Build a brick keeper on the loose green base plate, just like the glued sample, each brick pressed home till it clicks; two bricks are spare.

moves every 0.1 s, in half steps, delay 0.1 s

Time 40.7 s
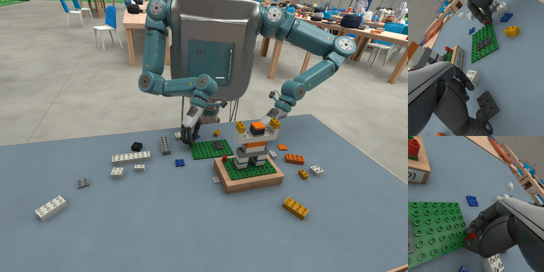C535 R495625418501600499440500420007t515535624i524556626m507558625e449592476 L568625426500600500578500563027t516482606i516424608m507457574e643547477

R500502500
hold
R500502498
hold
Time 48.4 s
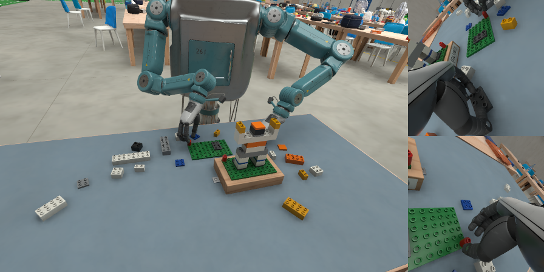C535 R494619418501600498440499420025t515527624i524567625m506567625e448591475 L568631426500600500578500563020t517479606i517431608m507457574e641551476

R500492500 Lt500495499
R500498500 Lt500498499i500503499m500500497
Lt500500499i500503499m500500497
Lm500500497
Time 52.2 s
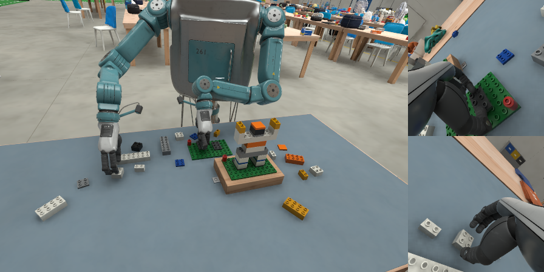C535 R437620375500600500505500400040t515520624i524574625m506575625e414571469 L506626413500600500476500597019t517478607i517431608m507456565e571587455

L500512502
L500510500
L500508500
L500508500e502496496
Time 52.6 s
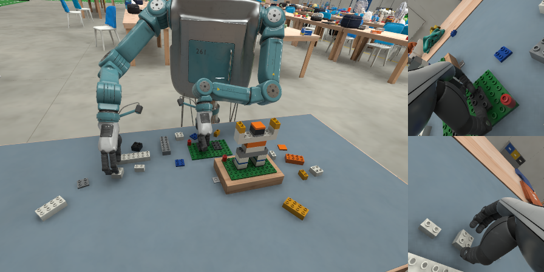C535 R437620375500600500505500400040t515520624i524574625m506575625e414571469 L506628413500600500477500597019t517478607i517431608m507456565e572587456

L500508500
L500514500t499497498
L500520500i501506498m500500499
L502524502t499496498i501507498
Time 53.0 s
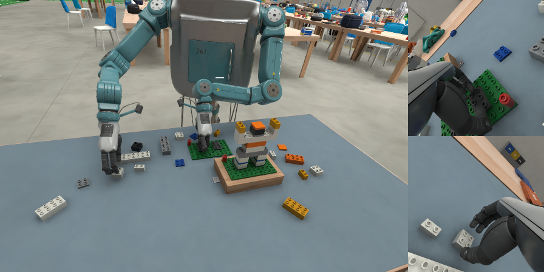C535 R437620376500600500505500400040t515520624i524574625m506575625e414570469 L506629413499600499477500597020t517477606i517430607m507456565e572587455

L502526500t499495499i501508498m500499498
L504526502t500494499i502509498
hold
hold
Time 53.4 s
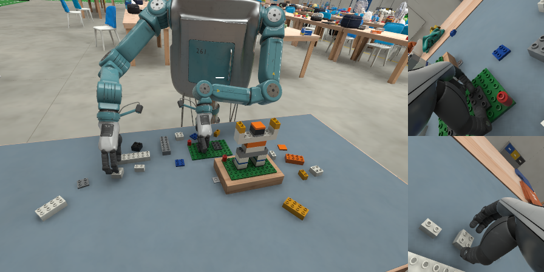C535 R437620376500600500505500400040t515520624i524574625m506575625e414571469 L506630413499600499477501597020t517478606i517430607m507455563e572587456

R498514492 L502512502t500495499i501507498
R498524490 L502502502t500498500i500503500
R500530492 L502500502t500501500i499500500
R502528498t500503500i500498500m500498500 Lt500502500i500499500
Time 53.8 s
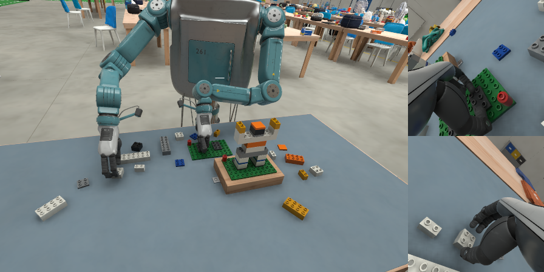C535 R437625374500600500505500400040t515520624i524574625m506575625e416571468 L506630413499600500477500597020t517478606i517430607m507455563e572587456

R500520500t500505500i500496500m500496500 L502500500t500503500i500497500
R498510500 L500498500t500503500i500496500
R500504500t500504500i500496500m500496500 L500492500t499503500i499495500
Rt500504500i500496500m500496500 L500484500i499496500m500501502
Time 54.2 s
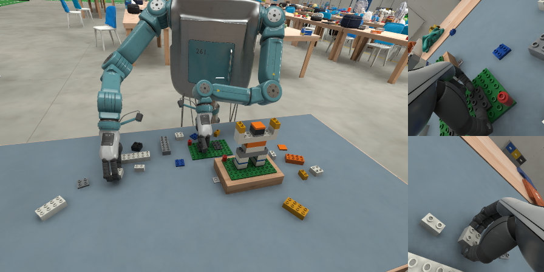C535 R437627374500600500505500400031t515524624i524570625m506571625e417572468 L506629413500600500477500597026t517481606i517426607m507455563e572587456

Ri500496500m500496500 L500472500m500501505
Rt500499500i500501500m500501500 L500466498m500500506
Rt501510498i499496499m500496499 L500472500m500500506
Rt502522494i498491498m500491497 L500482500m500500506
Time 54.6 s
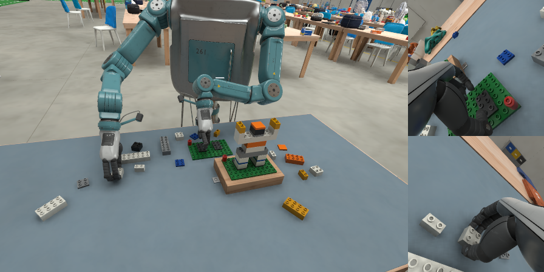C535 R437627374500600500505500400030t515525624i524569625m506569625e417572468 L507623413500600500477500597027t516482606i516424607m507455569e572586454

Rt503530490i498486496m500486495 L500490500
Rt502527490 Lm500501503
Rt502528490i498484496m499485495
Lm500500501
